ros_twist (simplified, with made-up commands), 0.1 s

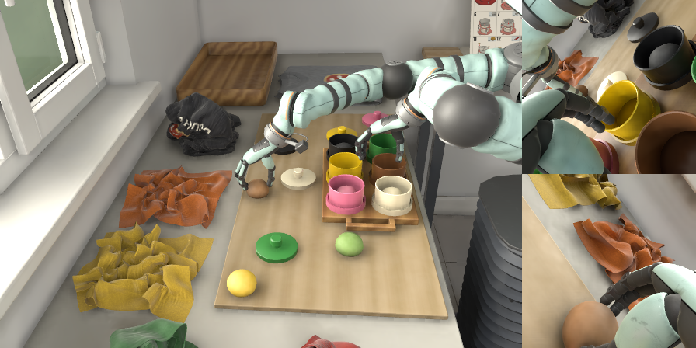R 751 4 41, 0 0 -100, 98 21 0, 43, tips 13 12 105, 20 68 105, 5 66 106. L 470 -11 112, 0 0 -100, -98 20 0, 66, tips 13 -1 105, 20 -79 106, 5 -81 105. Base. Camera 603 987 690, 12 -84 -53, -99 -11 -5

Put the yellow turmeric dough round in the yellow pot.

right_twist: {linear: {x: 0.000, y: 0.000, z: 0.000}, angular: {x: 0.00, y: 0.00, z: 0.00}}
right_gripper: {position: 0.028}
right_thumb: {thumb_x: 0.000, thumb_y: 0.000, thumb_z: 0.000}
right_index: {index_x: 0.000, index_y: 0.000, index_z: 0.000}
right_middle: {middle_x: 0.000, middle_y: 0.000, middle_z: 0.000}
left_twist: {linear: {x: 0.148, y: 0.175, z: 0.025}, angular: {x: 0.00, y: 0.00, z: 0.00}}
left_gripper: {position: 0.059}
left_thumb: {thumb_x: -0.001, thumb_y: -0.039, thumb_z: 0.001}
left_index: {index_x: 0.000, index_y: -0.015, index_z: 0.001}
left_middle: {middle_x: 0.000, middle_y: -0.026, middle_z: 0.000}
cmd_vel: {linear: {x: 0.000, y: 0.000}, angular: {z: 0.00}}
